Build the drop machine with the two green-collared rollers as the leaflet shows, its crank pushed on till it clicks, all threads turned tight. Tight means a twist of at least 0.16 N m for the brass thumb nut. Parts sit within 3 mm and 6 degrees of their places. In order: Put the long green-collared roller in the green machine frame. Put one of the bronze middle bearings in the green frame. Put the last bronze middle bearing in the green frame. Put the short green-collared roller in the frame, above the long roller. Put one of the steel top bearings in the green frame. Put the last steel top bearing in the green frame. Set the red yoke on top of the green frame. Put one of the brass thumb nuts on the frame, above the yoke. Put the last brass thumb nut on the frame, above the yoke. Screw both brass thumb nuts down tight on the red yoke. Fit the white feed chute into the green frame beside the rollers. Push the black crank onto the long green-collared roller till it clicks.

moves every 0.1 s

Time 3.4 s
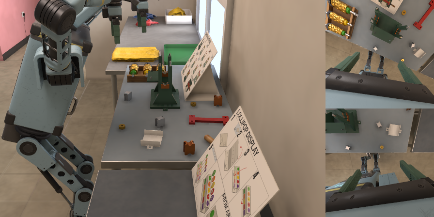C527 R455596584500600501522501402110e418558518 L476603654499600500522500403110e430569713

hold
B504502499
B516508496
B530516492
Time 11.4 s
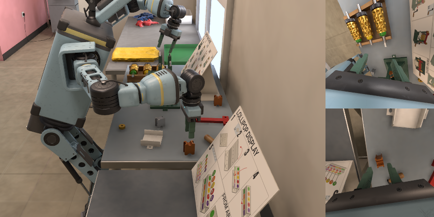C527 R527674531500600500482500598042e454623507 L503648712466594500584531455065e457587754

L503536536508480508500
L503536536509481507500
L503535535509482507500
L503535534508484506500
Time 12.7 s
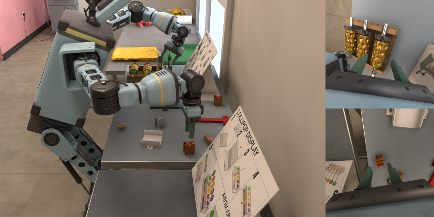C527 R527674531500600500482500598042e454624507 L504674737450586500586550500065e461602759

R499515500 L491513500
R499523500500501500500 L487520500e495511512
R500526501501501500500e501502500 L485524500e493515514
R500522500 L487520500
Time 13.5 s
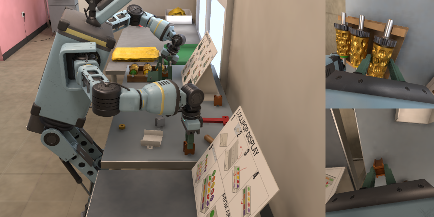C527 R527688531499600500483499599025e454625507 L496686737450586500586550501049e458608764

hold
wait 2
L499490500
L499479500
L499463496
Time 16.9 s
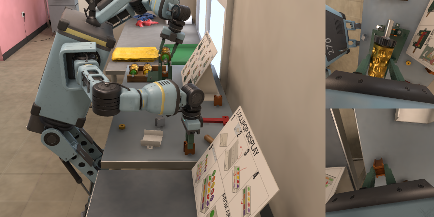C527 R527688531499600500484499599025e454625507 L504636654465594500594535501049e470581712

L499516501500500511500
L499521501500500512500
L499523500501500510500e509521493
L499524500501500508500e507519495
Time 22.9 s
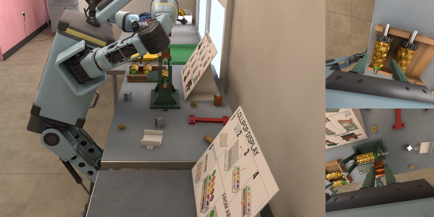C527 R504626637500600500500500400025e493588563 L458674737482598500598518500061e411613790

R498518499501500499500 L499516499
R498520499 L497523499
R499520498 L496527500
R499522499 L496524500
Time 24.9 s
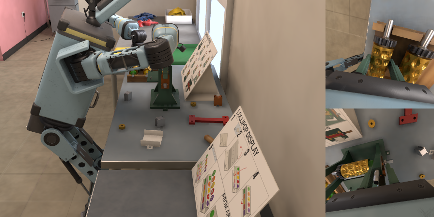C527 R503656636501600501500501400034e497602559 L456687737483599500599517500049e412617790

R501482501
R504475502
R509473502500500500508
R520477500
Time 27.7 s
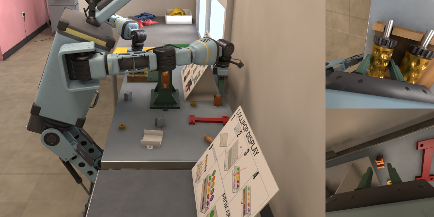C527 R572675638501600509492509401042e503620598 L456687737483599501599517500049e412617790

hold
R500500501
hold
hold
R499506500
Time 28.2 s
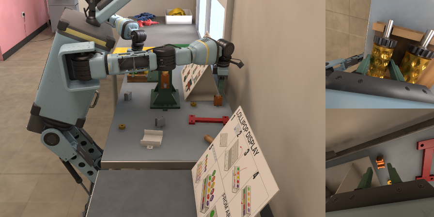C527 R572675639501600509492509401042e503620599 L456687737483599501599517500049e412617790

R497514500
R497523500
R498526501
R498522501
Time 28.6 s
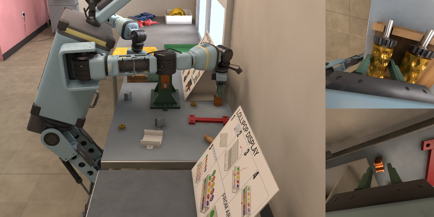C527 R571684639501600509492509401042e503625596 L456687737483599500599517500049e412617790

R500514500500501500474
R500508500
R500504501
hold
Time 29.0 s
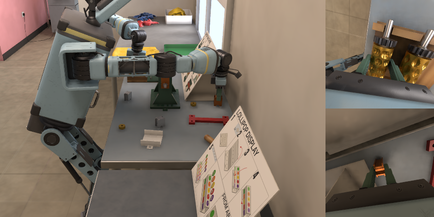C527 R570687639501600509491509401025e503627596 L456687737483599500599517500049e412617790

hold
hold
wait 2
R500491500
R497479499500499500500
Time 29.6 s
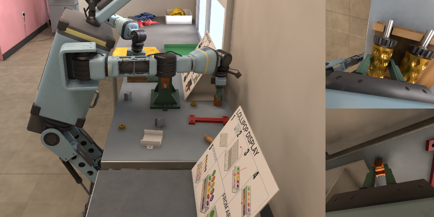C527 R570687639500600509491509401025e503626595 L456687737483599500599517500049e412617790

R489467496
R480463493499499500500
R475460490
R471458489499499500500
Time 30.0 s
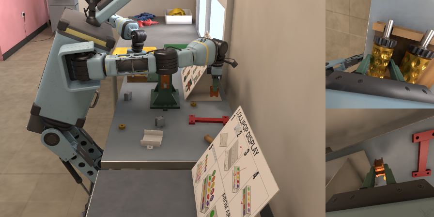C527 R563671636501600508493508401025e504617581 L456687737483599500599517500049e412617790

R469457494498499501500
R468457504498499501500e493474484
R467459514e494475493
R467462521498499500500e495476503
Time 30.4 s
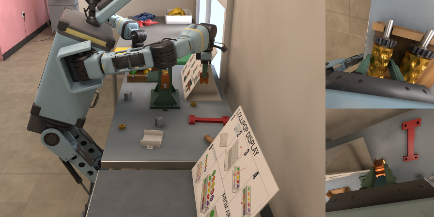C527 R549653636501600506494506400025e501606572 L456687737483599500599517500049e412617790

R467466527498498500500
R466470532
R466472533499499501500
R466474533498499501500
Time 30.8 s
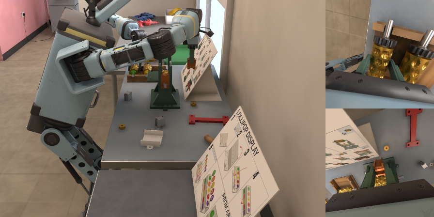C527 R534640649500600504496504400025e500598579 L456687737483599500599517500049e412617790

R466476534498499500500
R466478534498499500500
R465479535499499500500
R464480535499499500500e490482529
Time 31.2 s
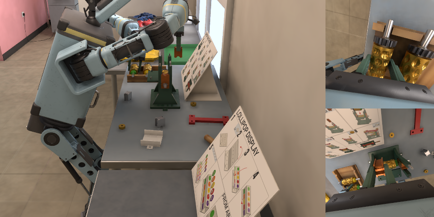C527 R518630663500600501497501400025e497591590 L456687737483599500599517500049e412617790

R466482533499499500500
R469486530499499500500
R478493521
R489501511
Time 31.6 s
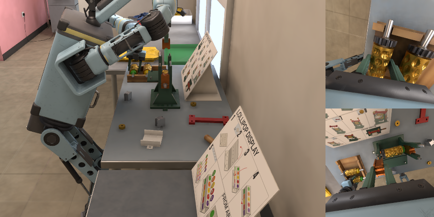C527 R504624676500600499499499400025e493586601 L456687737483599501599517500049e412617790

R497503504
R499502501
R500500500
hold
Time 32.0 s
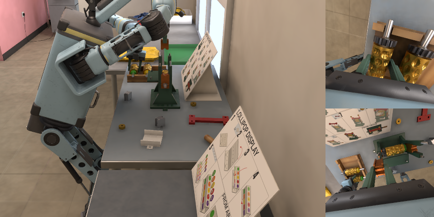C527 R503625676500600500499500400025e493586602 L456687737483599501599517500049e412617790

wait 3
R500500500
hold
hold
R500501500
R500508498502499500500
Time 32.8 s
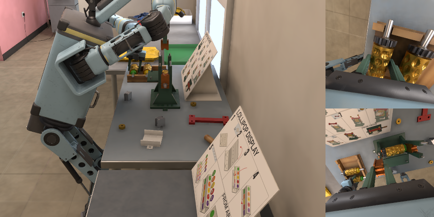C527 R503626676500600500499500400025e493586602 L456687737483599500599517500049e412617790

R501517497504498501500
R501519497503498501500
R500519499
R500522500
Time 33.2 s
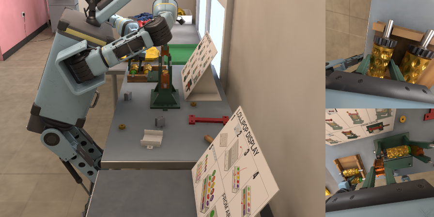C527 R503635675499600503501503400025e496591598 L456687737483599500599517500049e412617790

R500526500
R501530500501500500500
R501532500e505512496
R500531500
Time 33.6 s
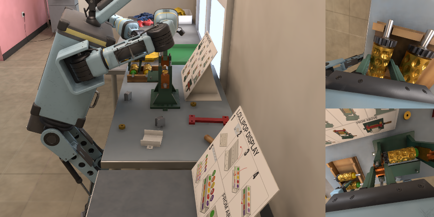C527 R503649675499600504501504400025e499597596 L456687737483599500599517500049e412617790

R500526500
R500518500
R501511500
R501504500
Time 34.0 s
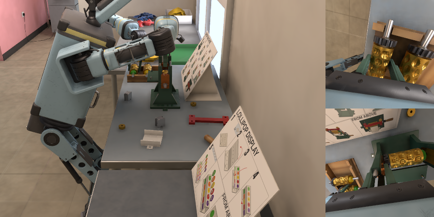C527 R503656675499600504501504400025e500601596 L456687737483599500599517500049e412617790

hold
hold
R500501500500500500510
R501501500500500500509
R500500501
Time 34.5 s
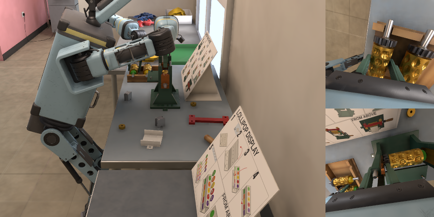C527 R504656675499600504501504400034e500601596 L456687737483599500599517500049e412617790

R500497501 L499501500
R500490500 L499492500
R500482500500499500500 L500481499
R498473499500498500500 L504464492500500499500
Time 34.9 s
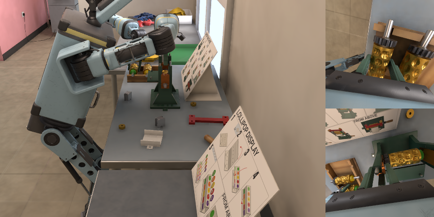C527 R504652676499600504502504400034e500600596 L456685737482598500598518500049e411617790

R496468496500497500508 L509454483500500498500e514476493
R495467489499495500500 L515449472500500498500
R494470482499493500500 L519452465500500498500
R489476474499492500500 L521459462500500498500
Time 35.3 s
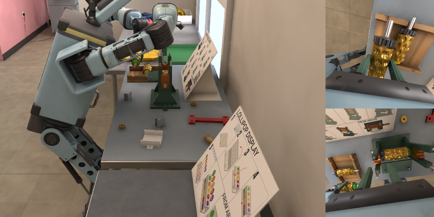C527 R502638671499600503509503400042e498593593 L462666727485599500599515500049e421605786

R485481467499491500500 L521463460500500498500
R482489460499489500500e497494462 L521464459500500497500e535469473
R482498453499488500500e497499456 L520464459500500497500e532470470
R484507451499487500500e497507454 L520464459500500497500e529471468
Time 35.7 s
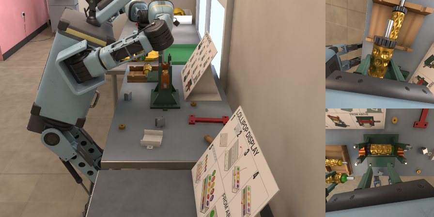C527 R495633654500600502525502403042e497591577 L472652710488599500599512501049e437593775

R486514453499487500500 L520464459500500497500e526472466
R489518456499489500500 L519464460500500497500e523474465
R492521458499490500500 L519464460500500497500e520476464
R495524457499490500500 L519465460500500497500e518478463
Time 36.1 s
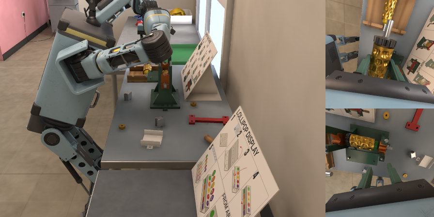C527 R491640634500600501542501409042e495597557 L481638692492600500600508501049e448582760

R497526456498491501500 L520466460500500497500e517480461
R499527457499494501500 L522468459500500497500e516482459
R500530458499497500500 L524474457500500497500e516486457
R502531458 L525481456500500497500e517491455
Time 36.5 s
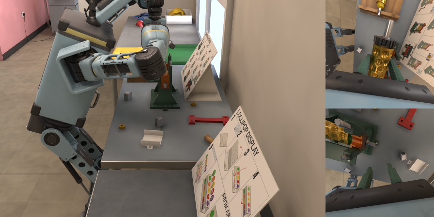C527 R491652615500600500551500414042e489607539 L491627674496600500600504501049e457575742

R504530458500500500500 L526488456e517496454
R506531459 L524501461499500498500e516502460
R506531461 L520513468e514507469
R506531463 L512517482500500498500e510508482
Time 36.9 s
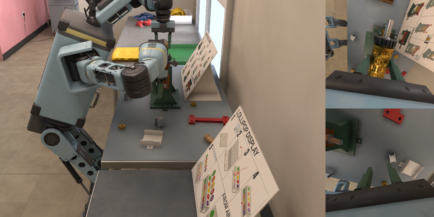C527 R494666597500600500551500414042e476617522 L502629656499600500600501500049e465576725

R507529467 L505515494e505506495
R504523477 L500507501e502503501
R502515488 Le500500501
R501507495
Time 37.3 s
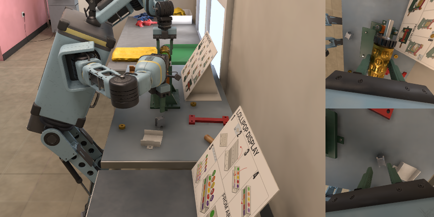C527 R497676587500600500551500414042e468622515 L503634655500600500600500500049e467578723

L500495501
R500500500
hold
R499500500500500501500
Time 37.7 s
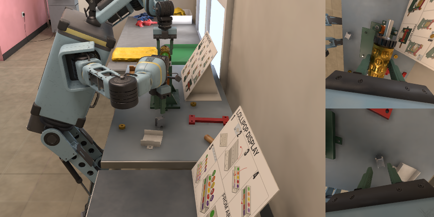C527 R497677586500600500551500414042e467622515 L503635655500600500600500500049e467578723

hold
R499500500500500500500
L498494500
hold
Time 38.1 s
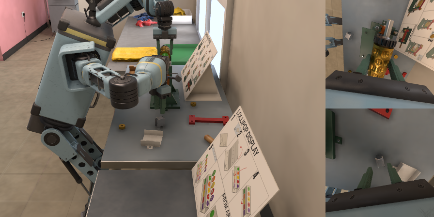C527 R497677586500600500551500414042e468622515 L503635655500600500600500500049e467578723

hold
hold
R500506499 L500503500e501501499
R500512499501500500500 L500513500501500500500e503504499
R500519499 L499521500e505507499
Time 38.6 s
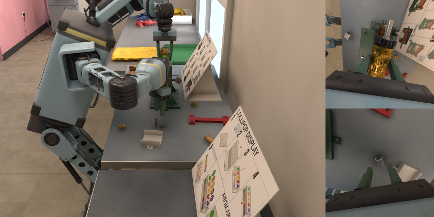C527 R497680586500600501551501414042e467623515 L503639655500600500600500500049e467579724

R500522499 L499523499e505508499
R500519500 L499521500e505508499
R500512500501500500474 L500516500e504506499
R499506500 L499509500500500500500e502503499
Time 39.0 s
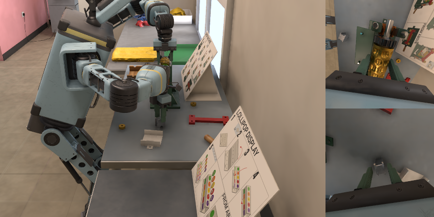C527 R498688586499600501551501414040e467625514 L503650655500600500600500500049e470584724

R499503500 L499506500e502503499
R499501500 L499503500e502503499
L499501500e501501499
L499499500e500500500
